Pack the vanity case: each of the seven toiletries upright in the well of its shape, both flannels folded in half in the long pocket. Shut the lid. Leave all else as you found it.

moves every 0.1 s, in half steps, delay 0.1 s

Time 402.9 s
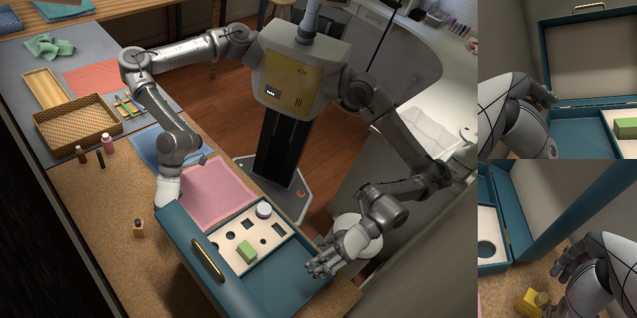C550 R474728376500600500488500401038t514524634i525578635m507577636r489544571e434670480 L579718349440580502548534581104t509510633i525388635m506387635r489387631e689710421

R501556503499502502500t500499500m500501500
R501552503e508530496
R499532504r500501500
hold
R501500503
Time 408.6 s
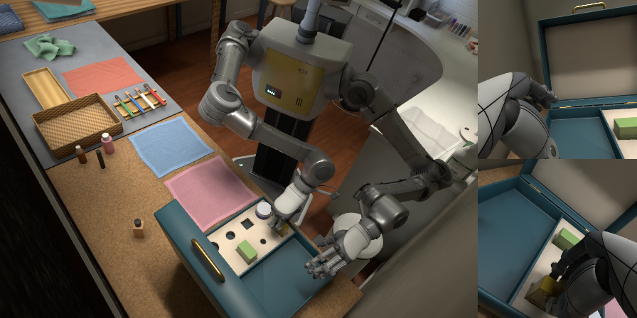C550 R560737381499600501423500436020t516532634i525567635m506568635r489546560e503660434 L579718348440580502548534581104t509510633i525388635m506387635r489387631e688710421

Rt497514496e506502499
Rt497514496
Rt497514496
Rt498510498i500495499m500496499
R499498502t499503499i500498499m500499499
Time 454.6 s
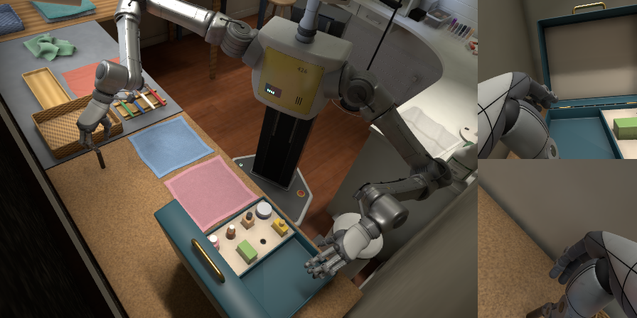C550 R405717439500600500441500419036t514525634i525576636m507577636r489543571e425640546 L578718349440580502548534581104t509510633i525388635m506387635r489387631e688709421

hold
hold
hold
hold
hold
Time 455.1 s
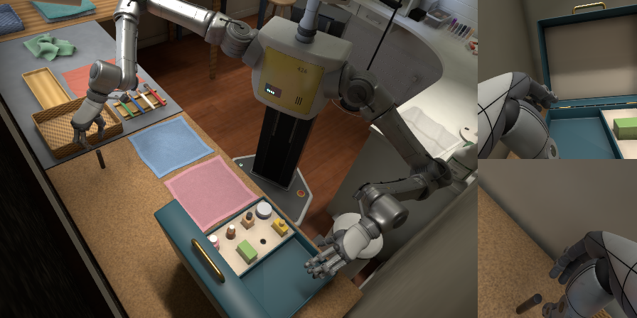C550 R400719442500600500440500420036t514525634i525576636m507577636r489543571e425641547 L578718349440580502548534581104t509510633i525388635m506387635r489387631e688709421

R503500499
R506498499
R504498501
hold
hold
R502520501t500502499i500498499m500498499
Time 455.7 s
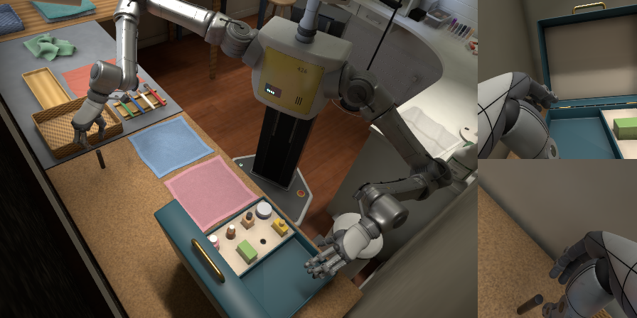C550 R401720441500600500440500420036t514525634i525576636m507577636r489543571e425641547 L578718349440580502548534581104t509510633i525388635m506387635r489387631e688709421

R502540501499502502500t501507499i500496499m500496499r500500499
R502550501t500502500i500499500m500499500r500501500
R502548501t500505499i500498500m500498499r500500499
R502544501500500500500t500498500i500501500m500500501r500500501
R503540502
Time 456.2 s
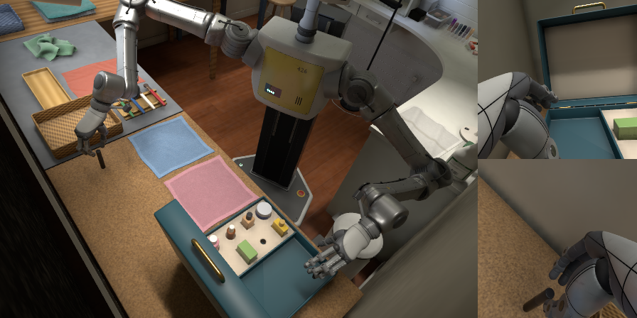C550 R401730441500600500440500420028t515530633i525573635m507574635r489543571e423644545 L578718349440580502548534581104t509510633i525388635m506387635r489387631e688709421

R501524503m500500501
hold
Rt500499501
hold
R502498501t500501500m500497499
Rt501504500i500496500m500494499
Rt501505500
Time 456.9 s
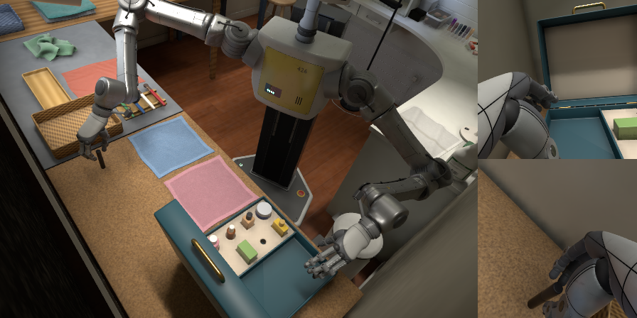C550 R401734441500600500440500420031t515527634i526574635m507573636r489543572e423647543 L578718349440580502548534581104t509510633i525388635m506387635r489387631e688709421

Rt501504500i500496500m500495500
Rt501504500i500496500m500496500
Rt501504500i500496500m500496500
Rt501504500i500496500m500496500
Rt501504500i500496500m500496500
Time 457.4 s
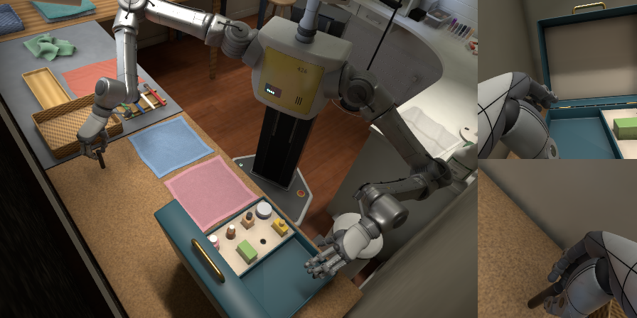C550 R401734441500600500440500420017t516534634i526568635m507565635r489543572e423647543 L578718349440580502548534581104t509510633i525388635m506387635r489387631e688709421

Rt501504500i500496500m500496500
Rt500499500i500496500m500500501
Rt500499500i500496500m500501500
Rt500504499i500499500m500498499r500500499
Rt501511497i499499499m500495498r500500498
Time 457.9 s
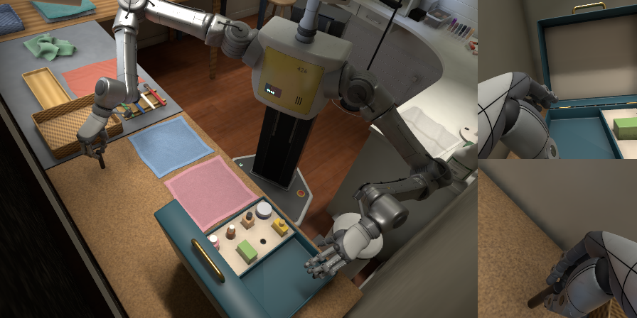C550 R401734441500600500440500420012t516535635i526563635m507563636r489543572e423647543 L578718349440580502548534581104t509510633i525388635m506387635r489387631e688709421

Rt501511497i499499499r500500497
Rt501510497i499496498r500500497
Rt501509497m499495497r500500497
Rt501509497r500500497
Rt501509498r500500497
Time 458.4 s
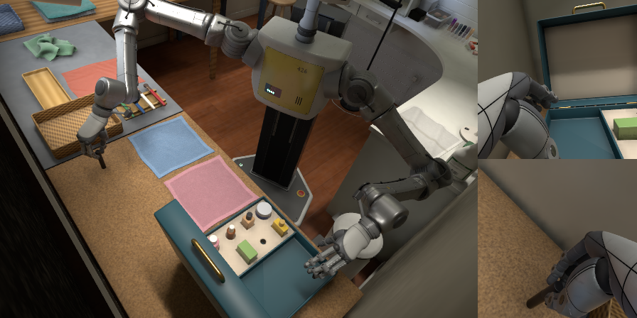C550 R401734441500600500440500420009t517538634i525564635m507562635r489543568e423647543 L578718349440580502548534581104t509510633i525388635m506387635r489387631e688709421

Rt500509498i499495499m500496499r500500497
R503494502t500509498r500501497
R509472497t500509497r500501497
R523450491t500509497m500495498r500501497
R553446477500496500500t500510497i499494498
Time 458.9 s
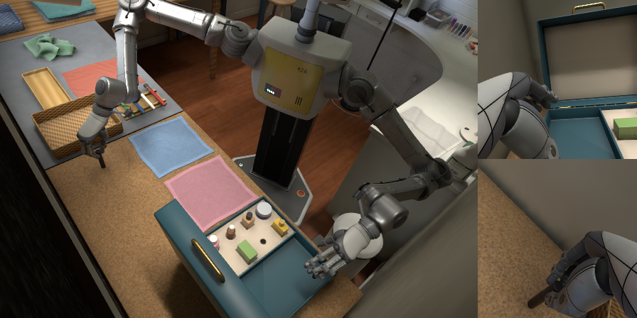C550 R401733441500600500440500420008t517538634i526564635m507561635r489544563e423646544 L578718349440580502548534581104t509510633i525388635m506387635r489387631e688709421

R582456463500492500500t500510497r500501498e500482471
R597468454500490500500t500510497r499502499
R599474450500488500500t500511497m500494498
R601480452501486498500t500513496i499493497m500494497
R603480453501484498500t500513496
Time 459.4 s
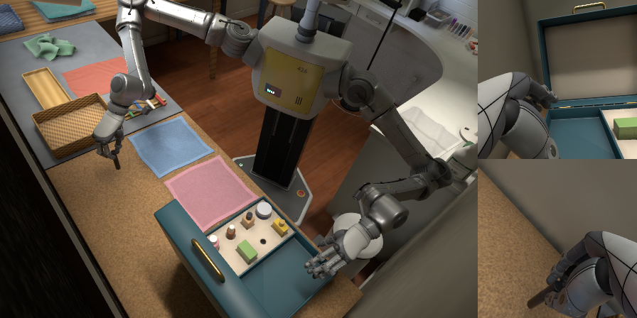C550 R421723432499600500445499416008t517538634i526564635m507561635r489546560e423643538 L578718348440580502548534581104t509510633i525388635m506387635r489387631e688709421

R602482454500484500500t500513496
R603480453500482500500t500513496e502496432
R601482452500482500500t500513495e504492428
R601482452500482500500t500513495e507494423
R600482453500482500500t500513496e511496421
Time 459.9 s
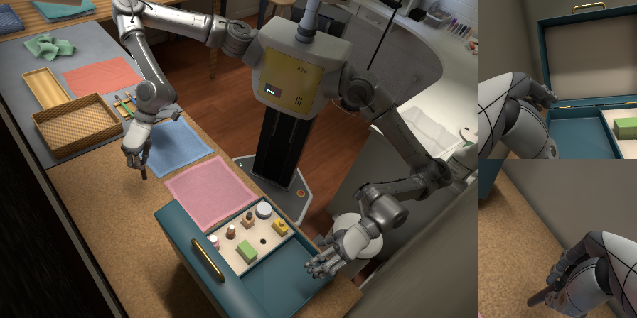C550 R446718419499600500458500409007t517539634i526563635m507561635r488547560e423643522 L578718349440580502548534581104t509510633i525388635m506387635r489387631e688709421

R600480453499480497500t500513496e515494422
R600480453499480497500t500513496
R600480453498480499500t500513496
R602482454500480500500t500513496
R600482453500480500500t500513496e535490413
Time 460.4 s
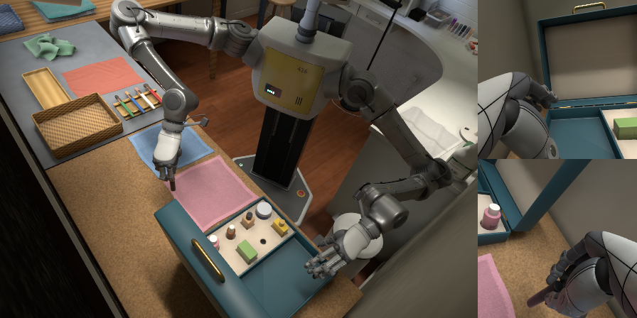C550 R472714406500600500474500403007t517538634i526563635m507561635r488547560e427641501 L578718348440580502548534581104t509510633i525388635m506387635r489387631e688709421

R600482453498480499500t500513496e538490417
R600480453498480499500t500513496e545488417
R601480456498480499500t500513496
R599480455498482499500t500513496
R599480455498482499500t500513496
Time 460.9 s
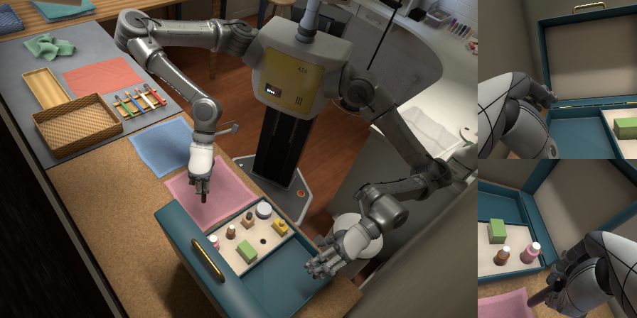C550 R498709394499600500491500400007t517538634i526563635m507561635r488547560e437638480 L579718348440580502548534581104t509510633i525388635m506387635r489387631e688709421

R597480454500482500500t500513496
R599482455500482500500t500513496e566490428
R600482453498484499500t500513496e571488432
R600486453498484499500t500513496
R599494455498486499500t500513496
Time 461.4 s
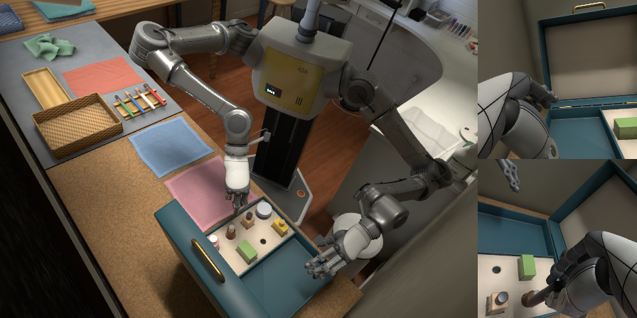C550 R524705381499600501507501400007t517538634i526563635m507561635r488547560e453636462 L579718348440580502548534581104t509510633i525388635m506387635r489387631e688709421

R593514456498488499500t500513496
R585536462498488499500t500513496
R554554476t500513496e545544460
R524560489t500513496e523544477
R503542499t500513496
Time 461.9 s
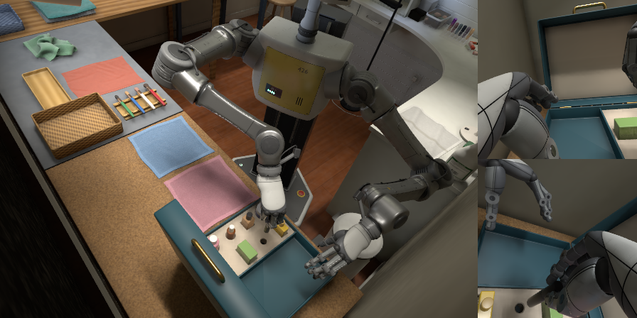C550 R546711370499600501518501402007t517539634i526563635m507561635r488547560e470642447 L579718348440580502548534581104t509510633i525388635m506387635r489387631e688709421

Rt500513496
Rt500513496
Rt500513496
Rt500513496
Rt500513496
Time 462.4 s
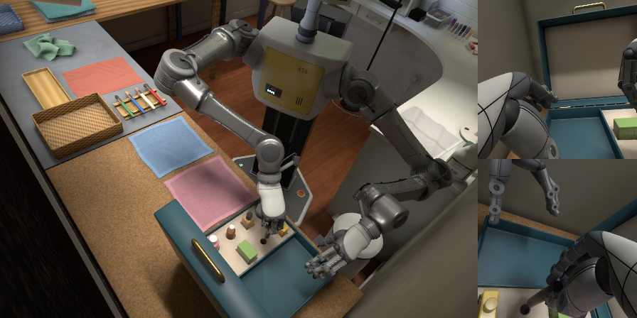C550 R547717370500600500518500402007t517539634i526563635m507561635r488547560e471645446 L579718348440580502548534581104t509510633i525388635m506387635r489387631e688709421

Rt500513496
R497498505t500513496
Rt500513496
Rt500513496
Rt500513496
Rt500513496
R497508501503500499500t500513496
R496528499508500498500t500513496
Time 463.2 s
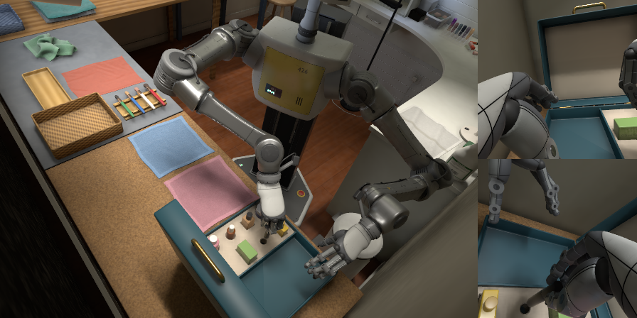C550 R547717370500600500518500402007t517539634i526563635m507561635r488547560e470646446 L579718348440580502548534581104t509510633i525388635m506387635r489387631e688709421

R496542499511500498500t500513496i498493498
R496542499511500498500t500513496
R498534503508500498500t500513496
R498526503t500513496
R498524503t500513496
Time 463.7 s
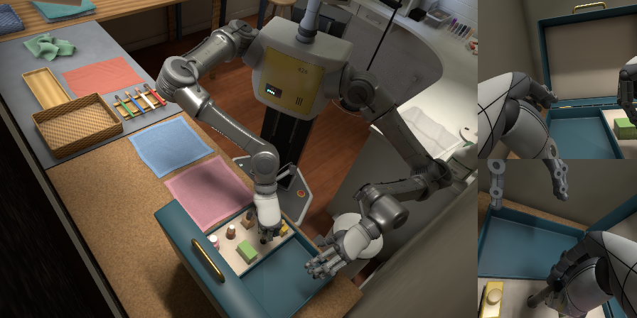C550 R546726370501600509518508402008t517538634i526563635m507561635r488547560e472651445 L579718348440580502548534581104t509510633i525388635m506387635r489387631e688709421

R499538504t500513496e506522494
R499538504t500513496
R499526504t500513496m500496499
R499512504t500513495 L499498502
Rt500513496i498491497m500499500
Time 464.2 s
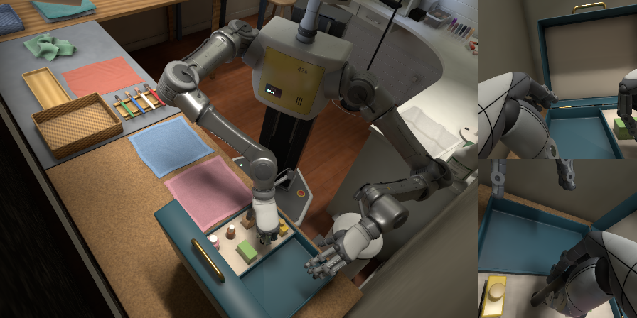C550 R546731370502600509518508402007t517539634i526564635m507559634r488547560e472654444 L579718348440580502548534581104t509510633i525388635m506387635r489387631e688710421

Rt500512496
R501500506t500512496
R501490506497500501500t500512496
R500482507492500502500t500512496
R499478509484500502500t499512496
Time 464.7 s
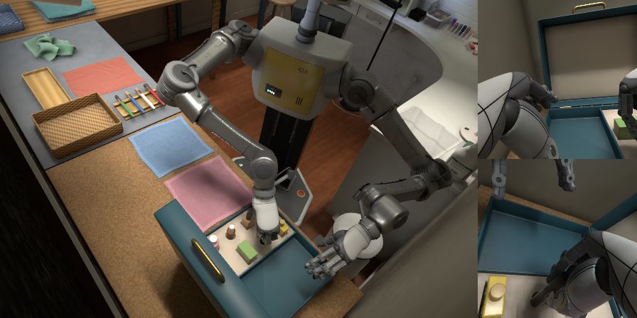C550 R546730370501600507518507402007t517539634i526564635m507559634r488547560e472654444 L579718348440580502548534581104t509510633i525388635m506387635r489387631e688710421

R501478510480498501500t499512496
R501482510477500502500t499512496
R500486507483500501500t499512496
R501494506492500502500t499512496m500499500
Rt499512496
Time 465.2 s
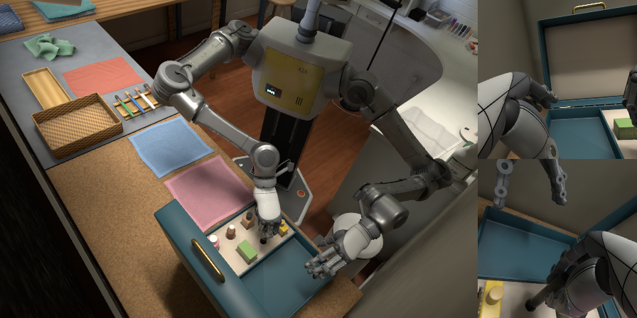C550 R546726371500600492518492402007t517539634i526564635m507559634r488547560e468656446 L578718348440580502548534581104t509510633i525388635m506387635r489387631e688710421

R501498503500500500500t499512496
Rt499512496
R496506502499500497500t499512496
R492522502497500493500t499512496
R492532502497500493500t499512496i498490496
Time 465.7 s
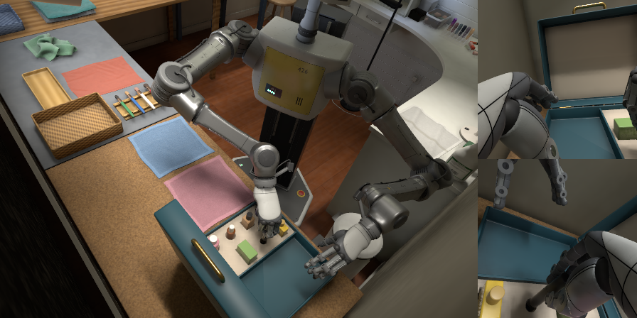C550 R546727371500600492518492402007t517539634i526564635m507559634r488547560e467656447 L579718348440580502548534581104t509510633i525388635m506387635r489387631e688710421

R494530501t499512496
R499528502t499512496e504524498
R501532503t499512496e505526496
R501528503t499512496e506520499
Rt499512496
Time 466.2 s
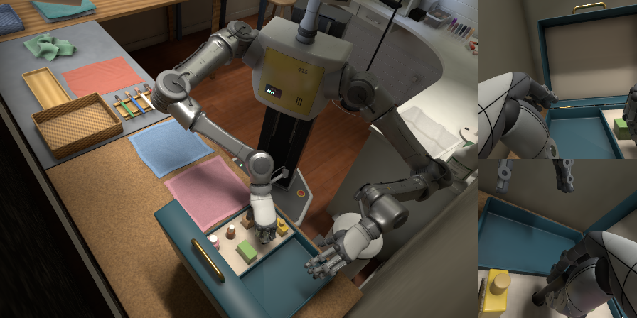C550 R545736371503600491518490402007t517539634i526564635m507559634r488547560e466664447 L579718348440580502548534581104t509510633i525388635m506387635r489387631e688710421

Rt499512496
R499500504t499512496
Rt499512496
Rt499512496
Rt499509497i498492497m500500501
Rt500503499i499497499m500500501
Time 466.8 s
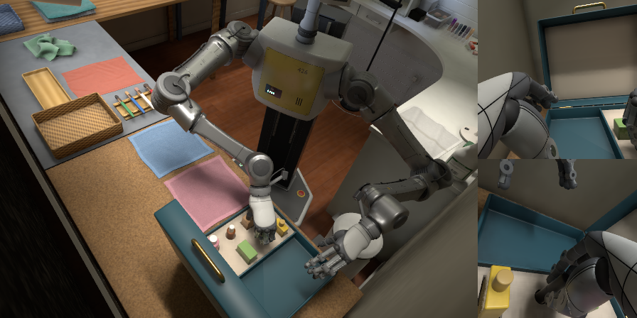C550 R545737370503600491518490402007t517539634i526564635m507559634r488547560e466665447 L579718348440580502548534581104t509510633i525388635m506387635r489387631e688710421

Rt500499500i500501500m500501500
hold
Rt500499500i500501500
Rm500502500
Rt500497500i500503500m500504500
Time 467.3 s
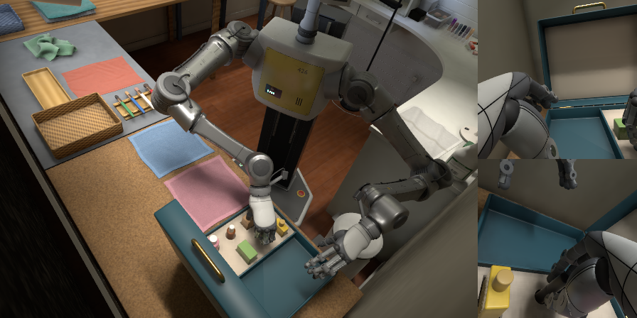C550 R545737371503600491518490402010t516537634i526566635m507560634r488547560e466665447 L578718348440580502548534581104t509510633i525388635m506387635r489387631e688710421

Rt499494500i500507500m500510500r500499503
Ri500506500r500499506
Ri500502500m500506501
Rm500503501r501499506
Rt500499500r501498505
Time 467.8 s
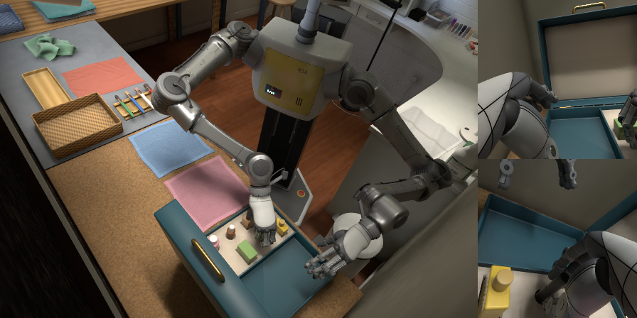C550 R545737371503600491518490402024t515531634i526573635m507570635r489546565e466665447 L578718348440580502548534581104t509510633i525388635m506387635r489387631e688710421

hold
Rr500499502
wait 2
Lr500502500
Lr499521500
Li501500500r499555485
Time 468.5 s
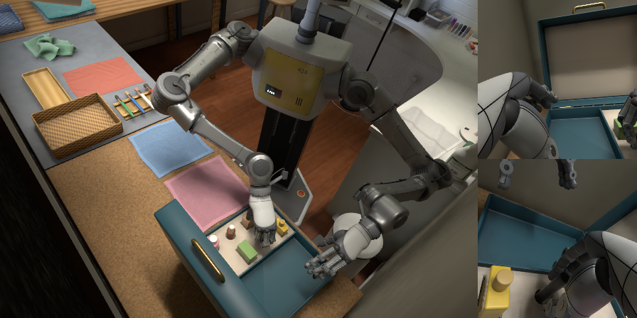C550 R545737371503600491518490402025t515530634i526572635m507571635r489543571e466665447 L578718348440580502548534581104t509510633i525388635m506387635r489389631e688710421

Lr500562458
Lr501543444
Lr502515458
hold
Lr500500494
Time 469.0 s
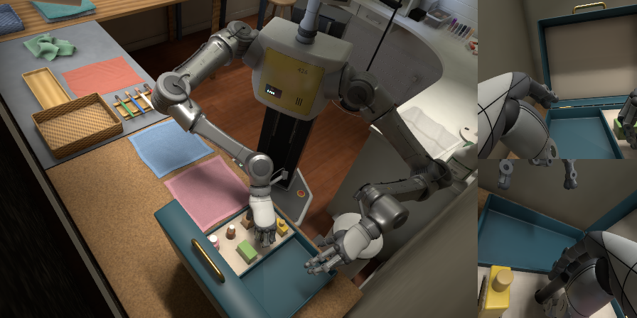C550 R545737371503600491518490402025t515530634i526572635m507571635r489543571e466665447 L578718348440580502548534581104t509510633i526388635m506387635r489457577e688710421

R498492503t500498500i500502500m500502500 Lt501496501i500502501m500502500
R498466503t499494500i500505500m500506500 Lt501493501i500506501m500505500
R497436505t499491500i500508500m500509500 L496496507t501491500i500509500m500508500
R481422518t498490500i500510500m500510500 L484484525t502490500i500508499m500510500
R459430537500498500500e456438534 L467474547498504499500t502490500m500511500
